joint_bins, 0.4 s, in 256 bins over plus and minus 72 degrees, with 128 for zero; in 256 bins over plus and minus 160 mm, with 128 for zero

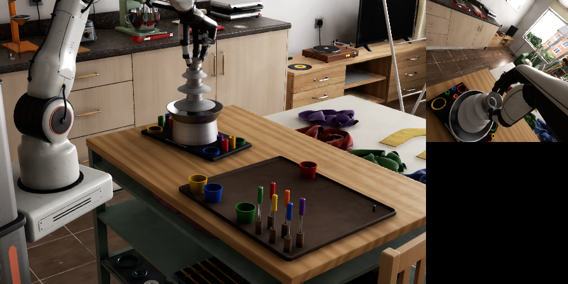R joints 0 21 83 -6 43 -21, 773 35 1179, 3 -1 -100, 99 11 3, 48, tips 21 32 176, 35 101 178, 9 102 178, -15 61 80, -31 60 73. Torso joints 595. Base. Camera -938 -1165 1703, 78 51 -37, 55 -84 0

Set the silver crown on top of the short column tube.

128 129 130 129 125 128 61 128 128 128 128 128 128 128 128 128 128 128 128 128 128 128 128 128 128 128
